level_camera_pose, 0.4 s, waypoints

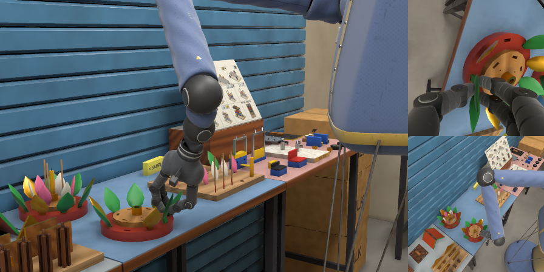R -96 444 1360, -31 86 39, -87 -43 24, 1, tips 0 -12 176, 15 12 178, -15 11 178. Base. Camera 503, 0 19 98, 100 1 0
R476611590469586539413457524001t500500500i500500500m500500500 B500500500

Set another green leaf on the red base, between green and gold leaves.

R478613591457584534419448527000t500511495i500488495m500488495
